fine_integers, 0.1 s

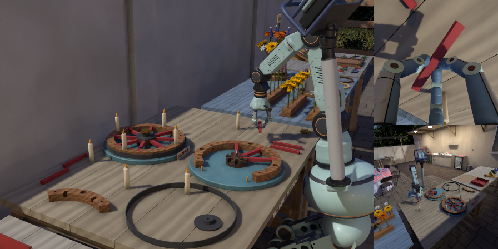R 310 -111 74, -2 -3 -100, 94 35 -3, 10, tips 0 -18 147, 8 7 144, -9 7 144. Base. Camera -268 1702 753, 45 -83 -34, -88 -48 1
31040,-11071,7369,17916,25788,-571,1045,0,-1821,14702,784,664,14429,-876,697,14431,0,0,0

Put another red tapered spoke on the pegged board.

29321,-5319,7969,16274,27054,-585,0,0,-621,14202,984,-136,14329,-1076,-3,14331,-17,18,0
